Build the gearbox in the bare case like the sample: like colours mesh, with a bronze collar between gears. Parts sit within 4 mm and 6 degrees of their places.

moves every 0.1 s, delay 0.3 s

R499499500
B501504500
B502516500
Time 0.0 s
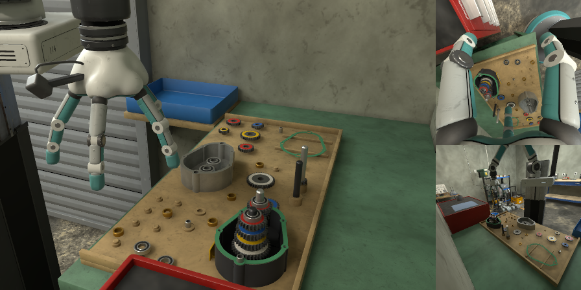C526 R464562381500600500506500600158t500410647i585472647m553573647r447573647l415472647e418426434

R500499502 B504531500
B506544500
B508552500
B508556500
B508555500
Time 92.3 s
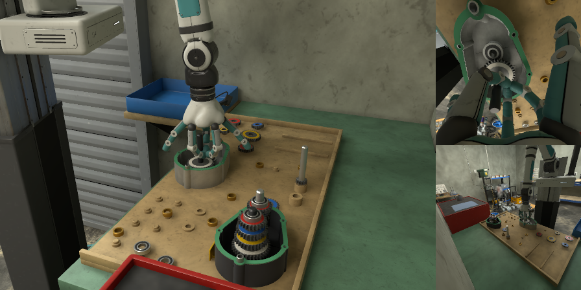C526 R493611472504600496498497400000t500494634i604466636m507507634r495504637l396466636e465450483

R505487499501500501500t500497498i508497493m498500498r500503496l491497493
R507482498503500503500t500494499i510497492m500503499r498506497l491497493
R509478497503500503500t500493500m502504500r496507499
R511476497t500490500m504507500r495509500l496499497
R513477497501500500500t500490500m506509500r494510500
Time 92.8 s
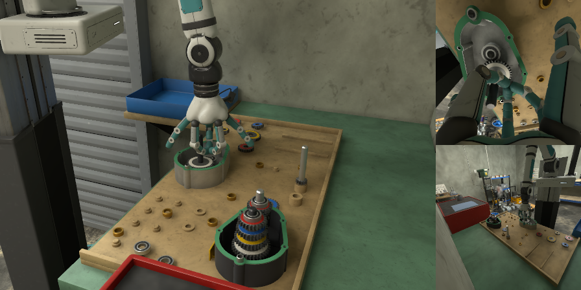C526 R496606471502600498498498400004t500490632i607465634m507508633r494507633l393465634e463447484

R512480496t500489500m507510500r494510500
R510486496t500489500m507510500r493510500
R508491497m505508500
R504496498
hold
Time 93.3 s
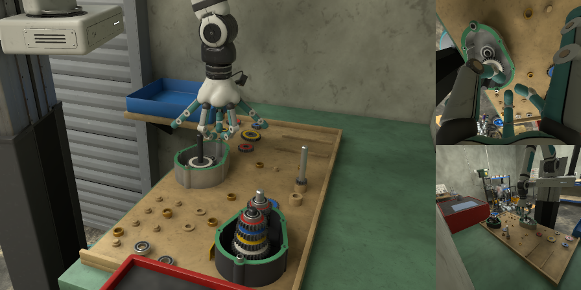C526 R502595470500600500498500400031t500476632i613463629m514518632r487520632l388464630e458442486

Rr499500500
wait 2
R499499500t500498502m501501502r499501502
Rt500487510m508511510r493511510
Rt500469516m520528516r480528516
Rt500452513m528539513r472539513
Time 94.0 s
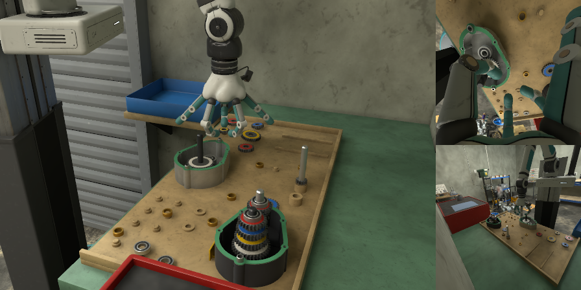C526 R504594469500600500498500400045t500469632i613463629m518525632r482525633l388464630e458441486

Rt500458505m526535505r474535505
Rt500470498m516522499r483523498
Rm509512497r491512497
hold
Rt500498500
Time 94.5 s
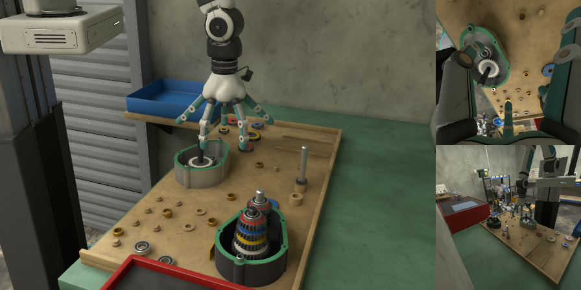C526 R504594469500600500498500400150t500416648i613463629m549567648r451567648l388464630e458441486

Rm501501500
hold
R499496500t500507500m498497500r502497500
R500489499t500510500m495494500r504494500
R507484497t500512500m494491500r506492500
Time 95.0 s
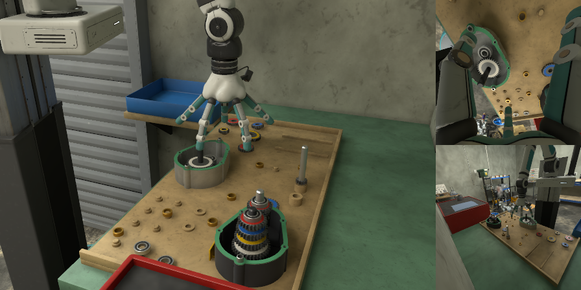C526 R504594469500600500498500400158t500410647i613463629m553573646r447573647l388464630e458441486

R519485494t500509500m494491500r506492500
R531489491500499500500t500507500m494491500r506492500
R540493488t500505500m494491500r506492500
R544494487500499500500t500505500m493491500r507491500
R544495487500498500500t500505500m493491500r507491500
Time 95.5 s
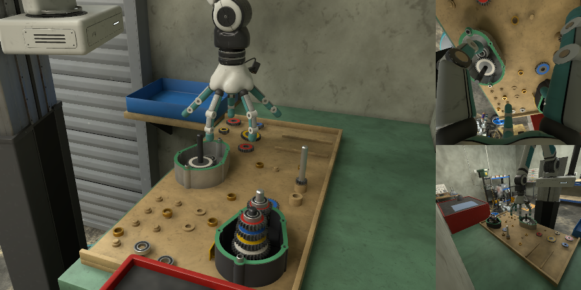C526 R512587467500600500498500400136t500425647i613463629m545561647r455562647l388464630e458441487

R544495487t500506500m493491500r507491500
R545495487t500507500m493491500r506491500
R543496488500499499500t500508500m493490500r507491500
R537500489t500508500m493490500r507490500
R528505492500499499500t500508500m493490500r507490500
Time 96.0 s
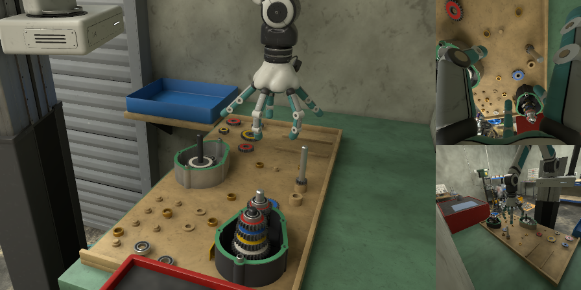C526 R537585460500600500501500400108t500433647i613463629m535548647r465549647l388464630e467452484

R515510495t500508500m493490500r507490500
R505511498t500509500m493490500r507490500
R500508499t500510500m493490500r507490500
R499503500t500510500m493491500r507490500
Rt500511500m493490500r507490500
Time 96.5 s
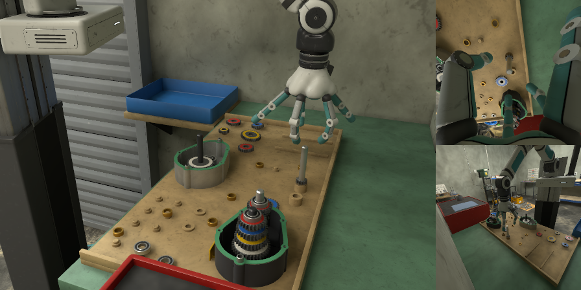C526 R551589457500600501502501400077t500446647i613463629m525534647r475535647l388464630e474463482

Rt500511500m496495500r505493500
Rt500511500m496495500r504495500
Rt500511500m497496500r504495500
Rt500511500
Rt500504499m499498499r501498499
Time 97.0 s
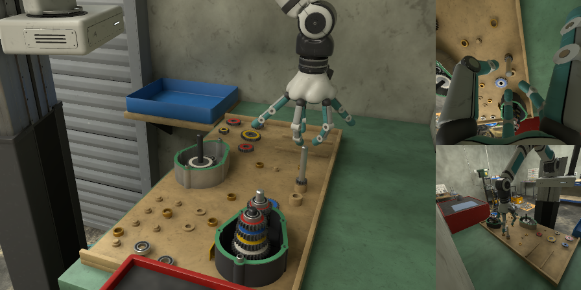C526 R551590457500600500502500400047t500463647i613463629m517523647r483523647l388464630e474464482

Rt500508496i499500501m495493496r505493496l501500500
Rt500502500i499500500m499499500r500499500l499500499
Rt500503501
Rt500501502l497499497
Rt500505498m497496498r503496498l498499498
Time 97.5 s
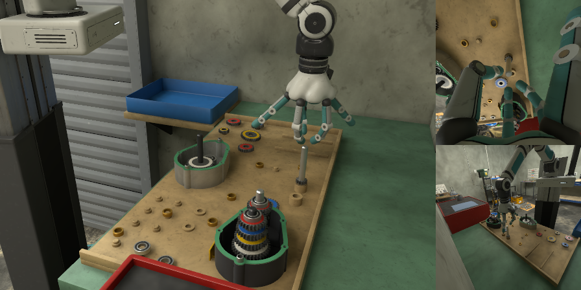C526 R551590457500600500502500400028t500475645i613463629m512517645r488517645l390465632e474464482

Rt500514493i501500499m492488494r509488494l501500501
Rt500502500i504499496m500499500r501499500l498499497
Rt500503499i504499497m499498499r502498499l498499498
Rt500495504i507498494m504506503r496506503l497499497
Rt500497502i504499496l496499496
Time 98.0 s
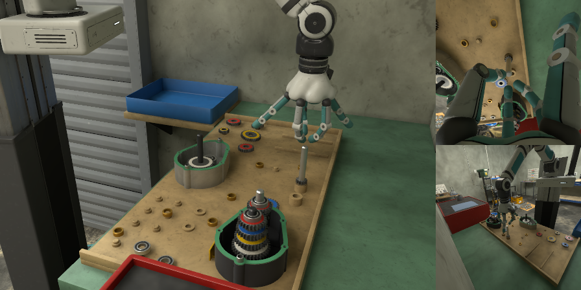C526 R551590457500600500502500400014t500484643i608465634m509511643r491511644l390464632e474464482

Ri502499498
R499500500i501499498
R499504500i503499497l498499498
R499508500
R499510500l496499496
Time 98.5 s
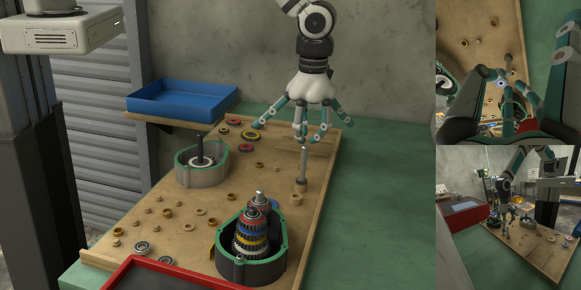C526 R551590457500600500502500400026t500479646i611464631m512517646r488517646l390464631e474464482

R499510500l497499497
R499511500
R499512500
R499510500
R499507500
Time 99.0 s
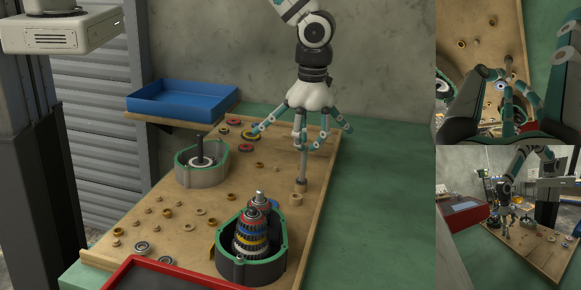C526 R551596457500600500502500400026t500478646i612464630m512517646r488517646l389464631e476468482

R499503500
hold
Rt500501500i501500499m500499500r501499500
Rt500505500m497497500r503496500
hold
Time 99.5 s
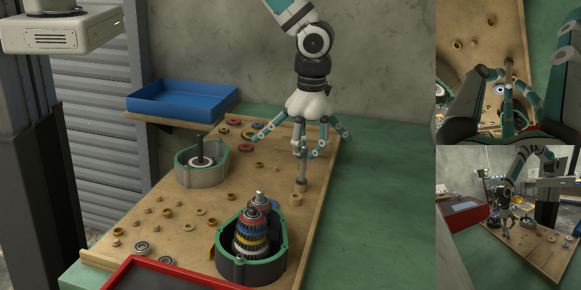C526 R551599457500600500502500400026t500479646i612464630m512517646r488517646l389464631e477470481

Rt500505500i502499498m497496500r503496500
Rt500505500m497496500r503496500
Rt500505500m497496500r503496500
Rt500505500m497496500r503496500
Rt500501500m500499500r501499500
R499500500t500506496i499500500m497495496r504495496l500500499
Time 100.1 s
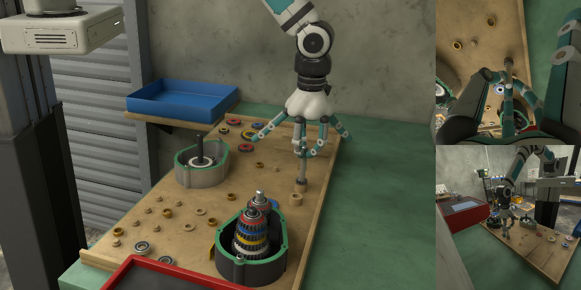C526 R551599457500600500502500400013t500486647i612464630m509512647r491512647l389464631e477470481

Rt500513492i497501503m493490493r507490493l502501502
Rt500517488i494502505m490487490r509487490l505502505
Rt500516489i494502505l506502505
Rt500516490i493502505l507502505
Ri494502505r509488491l506501504
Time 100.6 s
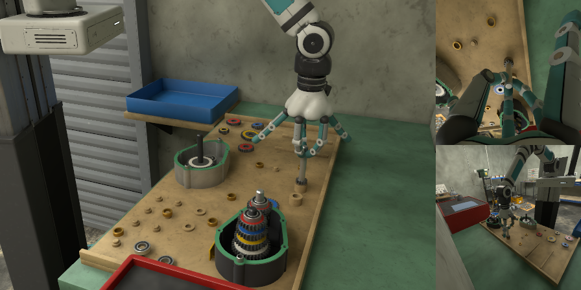C526 R551599457500600500502500400010t500488646i608465633m508511646r493510646l392465634e477470481

Ri494502504l506501504
R499498500i494502504l506502504
R499491500
R498482500500499501500i496501502l504502503
R491474503
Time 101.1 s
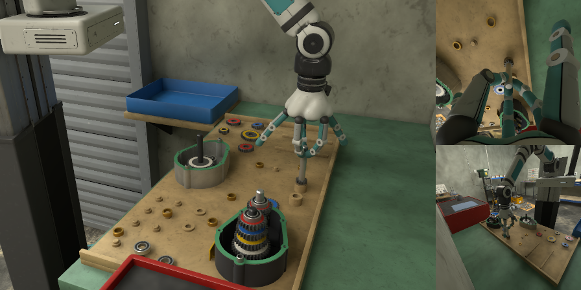C526 R551599457500600500502500400009t500488646i599468640m508511646r493510646l401467640e477470481

R482470509500498500500i497501502
R469474516500496500500i496501502l500500499
R458484521500494500500
R453490524500494500500
R453491524500494500500i498501501l504501502
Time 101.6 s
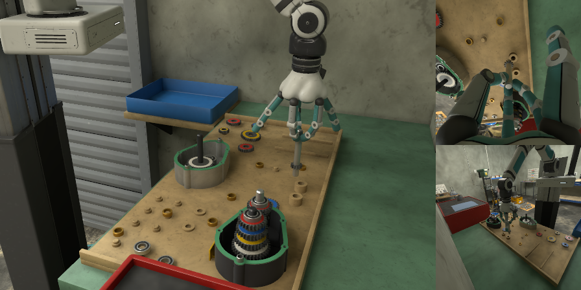C526 R543587460500600500506500400009t500488646i594469643m508511646r493510646l405469643e471457484

R452491524500494501500l506502503
R452491524500493501500
R452492524501494501500
R452494524501494501500
R455501522500494500500
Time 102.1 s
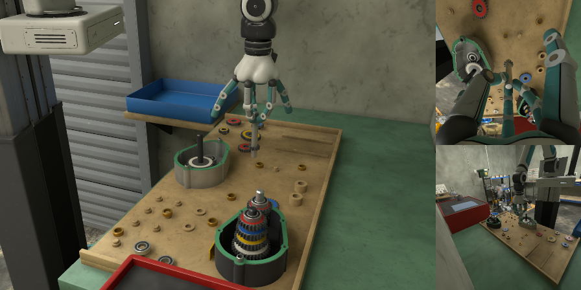C526 R517583473500600500518499402009t500488646i591470645m508511646r493510646l409471644e457439491

R460507520500495500500
R472512514501496501500
R484514508
R493511503
R497506500500500500500
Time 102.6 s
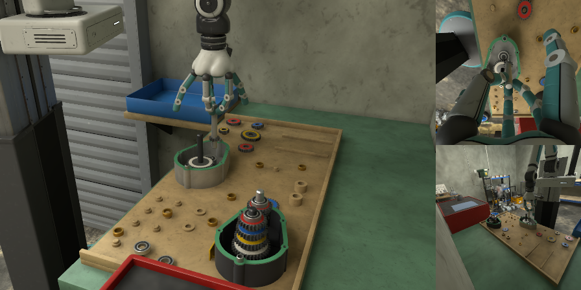C526 R495585484500600500528500404009t500488646i591471645m508511646r493510646l410471645e450432495

R499502499
hold
hold
hold
hold
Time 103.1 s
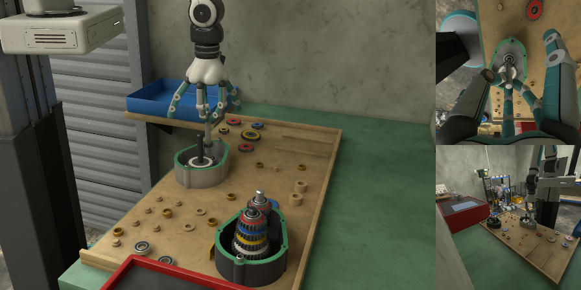C526 R494589485500600500528500404009t500488646i591471645m508511646r493510646l410471645e452434495

R499500499500494500500
R499501499500487499500
R500502499500485499500
R500502499500486499500
R500503500
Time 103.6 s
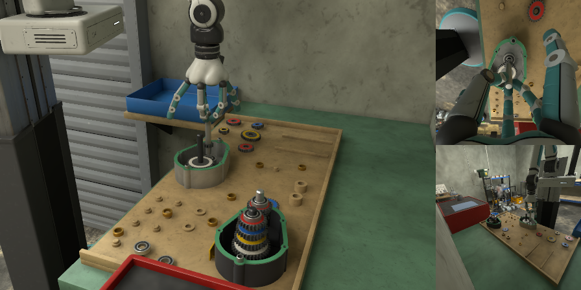C526 R494589485500600500537500407009t500488646i591471645m508511646r493510646l410471645e452434495

R499504500500497500500
R499505500
R499504499
R499503499
R499503499i499500500m490489491
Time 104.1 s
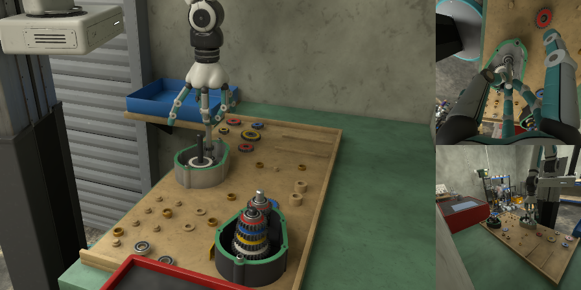C526 R494592485500600500549500413009t500488646i591471645m508511646r493510646l410471645e454436494

R499504500
R499504500
R499504500
R499505500
R498505499
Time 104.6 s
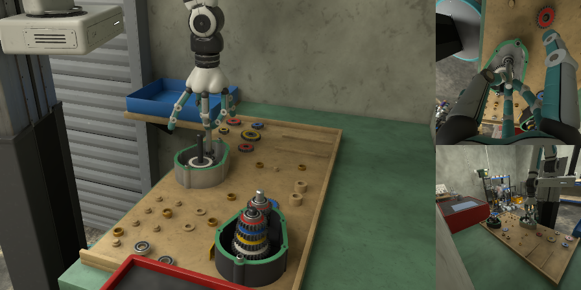C526 R494595485500600500549500413009t500488646i589471645m508511646r493510646l410471645e457438494

R499504499
hold
hold
hold
R498499500t500508496m495494496r505494496
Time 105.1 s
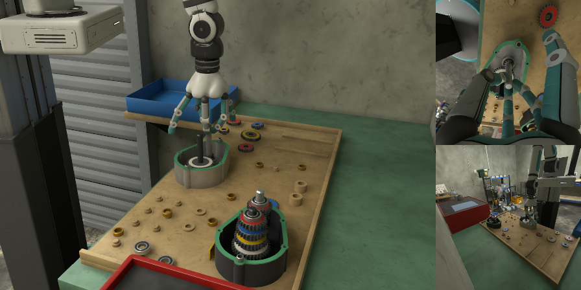C526 R494597485500600500549500413009t500488646i590471645m508511646r493510646l410471645e459440493

Rt500500501m500499500r500499500
Rt500499500m500501500r500501500
Rm500501500r500501500
Rt500500498m500501499r500501499
Rt500499499m501501499r499501499
Rt500495499i502500499m503504499r497504499l498499499
Rt500492500i512496493m504506500r495506500l488496493
Rt500494501i516495491r496505501l484495491
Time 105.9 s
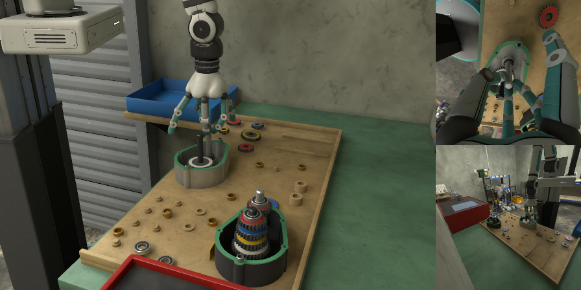C526 R494597485500600500549500413014t500485646i590471645m509513646r492512646l410471645e458439493

Ri515495490m502503501l484495490
R499495499i512496491l488496491
R499486499i505498495
R506479499500499500500t500498500i508498493m501501500r499502500l496499496
R519476499500497500500l496499496
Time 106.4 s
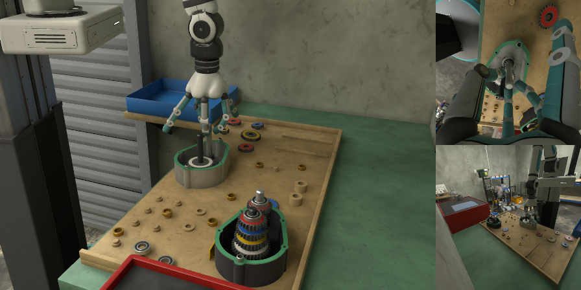C526 R494597485500600500549500413028t500478647i606466636m513518646r487517647l394466635e458439493

R533483499500494500500i505498495
R544496498500492500500l498499498
R550507497500492500500l498499498
R551511497500492500500i501500499
R550511497500491500500l496499496
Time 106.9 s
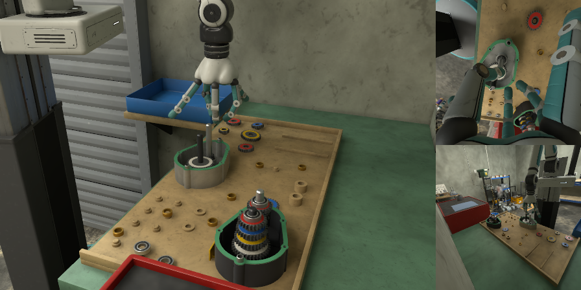C526 R505588485501600500555500416031t500476647i612464630m514519646r486519647l391465633e457438495

R550511497500491499500
R550512498500491499500
R549512498500491499500l498499498
R547513498500492499500
R544515497500493499500
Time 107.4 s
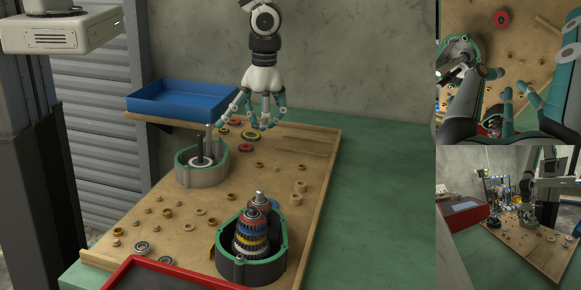C526 R533594484500600500568500427031t500476647i613463629m514519646r486519647l391465633e472454495

R534516498500494499500l496499496
R519516499500496499500
R508513499
R502508499
R499503500
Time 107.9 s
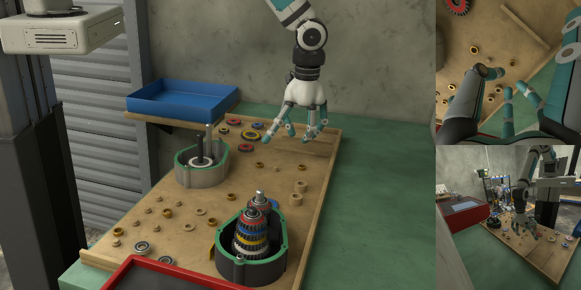C526 R556603483500600500577500437031t500476647i613463629m514519646r486519647l391465633e481473495

R499501500
hold
hold
hold
hold
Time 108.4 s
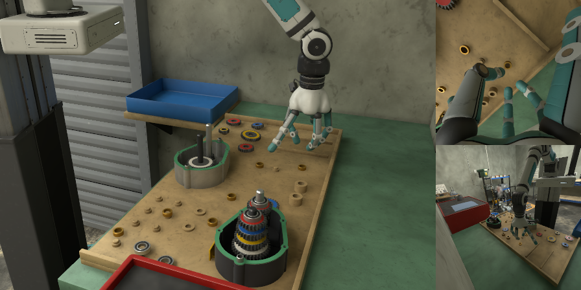C526 R557607483500600500578500437031t500476647i613463629m514519646r486519647l391465633e482475495

R499507499
R498515500
R497519500
R498518500
R498518500
R498518500
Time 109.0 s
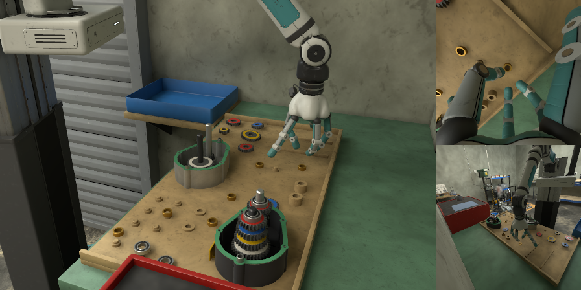C526 R557612483500600500578500437031t500476647i613463629m514519646r486519647l391465633e484479495

R498516500
R499512500
R499509500
R499507499
hold
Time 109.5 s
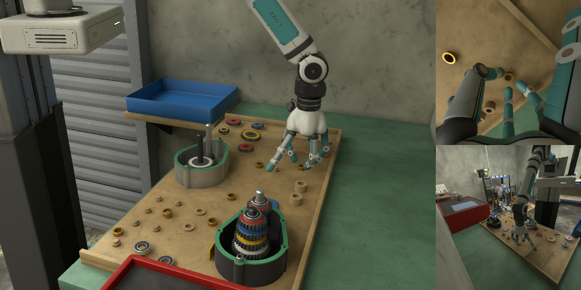C526 R557622483500600500578500437031t500476647i613463629m514519646r486519647l391465633e485486494

hold
Rt500502500m499499500r501499500
Rt500505500m497496500r503496500
hold
Rt500505500m497496500r503496500
Rt500505500m497496500r503496500
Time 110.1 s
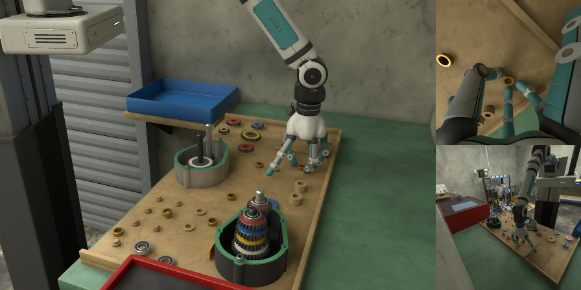C526 R557623483500600500578500437029t500478647i613463629m513518646r487518647l391465633e486488494

Rt500505500m497496500r503496500
R499501500t500499500m500499500r501498500
Rt500503498i499500501m498497498r502498498l497499497
Rt500507496i495502505m497495497r503495497l500499500
Ri494502505r503496497l504501503
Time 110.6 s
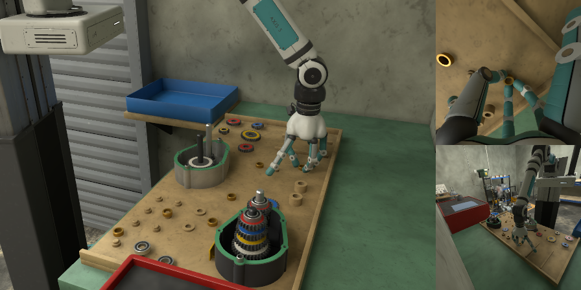C526 R557623483500600500578500437019t500482647i613463629m510514647r490514647l391465633e486488494

Ri494502505l506502504
Ri494502505m497495497l506502505
Ri494502505l506502504
Ri494502505l506502504
Ri494502504
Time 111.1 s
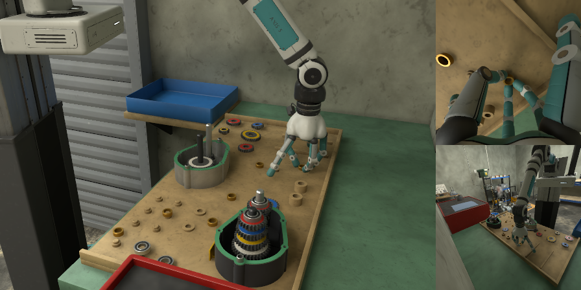C526 R557623483500600500578500437018t500483646i606466635m510514646r490514646l396466637e486488494

R498499500i495501503l506502504
R498493500l506502503
R497484499500499500500i496501503
R488476498500496500500i496502503
R476473497500493500500i497501502l504501502
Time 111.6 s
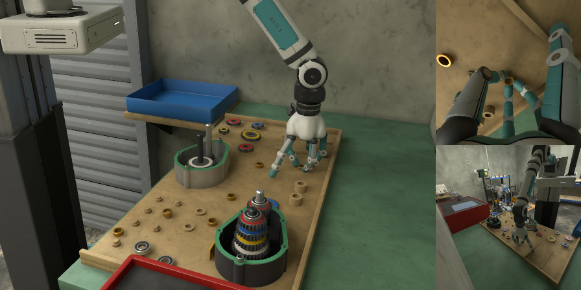C526 R557623483500600500578500437018t500483646i598468641m510514646r490514646l405469642e485487494

R465473495500491500500i502500499
R457475494500489500500i502499498
R453477494500487500500
R453478494500487501500
R453478494500487501500i498501501
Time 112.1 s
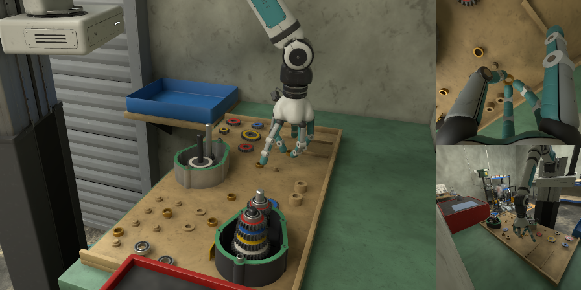C526 R543609481501600500586499448018t500483646i597469642m510514646r490514646l410471645e479467493

R453478494500487501500i496502502
R453478495500487500500
R453478494500487500500i496501502
R453478494500487501500i496501502
R454478494500487501500
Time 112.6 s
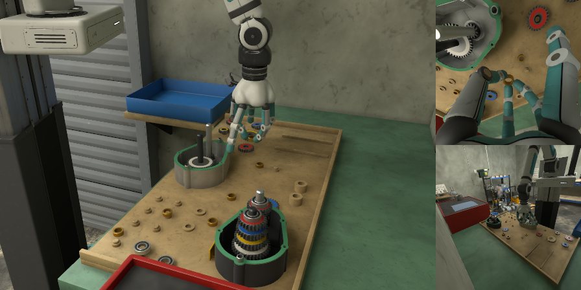C526 R517598478501600500596499472018t500483646i593470643m510514646r490514646l411471645e466447491

R456481495500488501500
R460486495500489501500
R472496497500492500500
R485505498500496500500
R493507499
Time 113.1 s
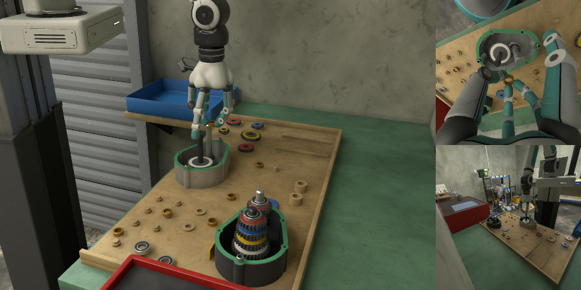C526 R493587475501600500600499495018t500483646i590471645m510514646r490514646l411471645e450433490

R498505499
hold
R499501500
hold
hold
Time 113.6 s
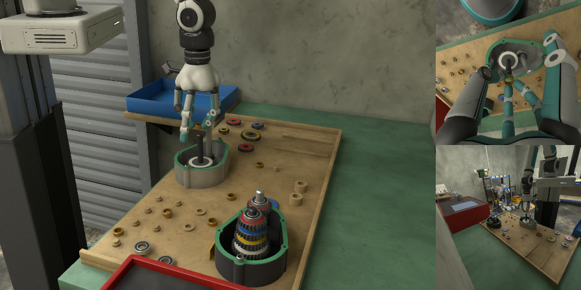C526 R489590475501600500600499499018t500483646i590471645m510514646r490514646l411471645e450434489

hold
R499502500500499501500
R499505500
R499507500501500500500
R499507499
R499507499
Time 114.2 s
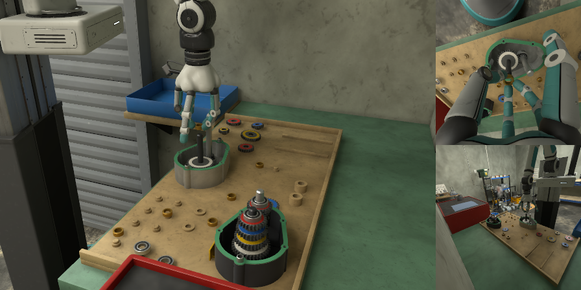C526 R489591475500600500600500499018t500483646i590471645m510514646r490514646l411471645e452435489

R499506500
R499506500
R499508500
R499512500i499500500m498494498
R500517500
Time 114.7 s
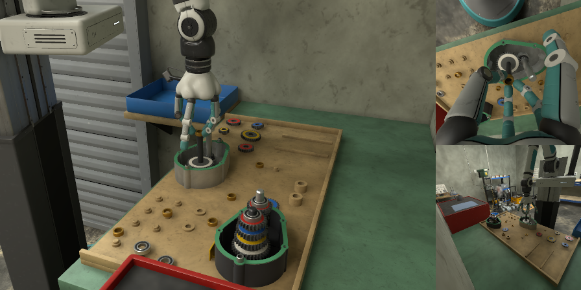C526 R489595475500600501600500499018t500483646i590471645m510514646r490514646l411471645e455438487

R499523500
R499526500
R499524499
R499519499
R498512500
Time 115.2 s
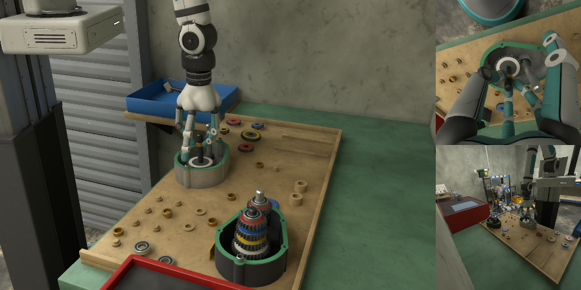C526 R489605475500600501600500499018t500483646i589471645m510514647r490514646l411471645e462446484

R499507500t500505497m498496497r501497498
Rt500502499m499499499r500499499
R499500500t500499500m500501500r500501500
Rm501501500r500501500
Rt500499500r500501500
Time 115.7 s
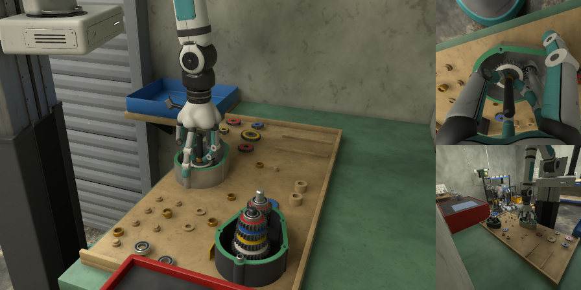C526 R489613475500600501600500499018t500483646i589471645m510514647r490514646l411471645e466451483

Rt500499500m501501500r499501500
Rt500497500m502502500r498502500
Rt500496500m502503500r498503500
Rt500497500i511497494m502503500r498502500l489497494
Ri516495491m501502500l487496492
